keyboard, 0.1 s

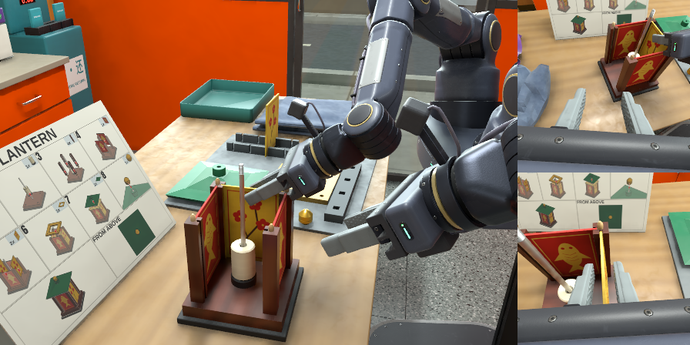R -9 408 737, -79 58 19, 23 0 97, 24. L 96 313 469, -64 62 47, 59 0 81, 44. Base. Camera 582, 0 45 89, 100 1 0

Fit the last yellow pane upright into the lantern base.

R> d10 r8 s1 L> a1 f1 w8 e1 x20
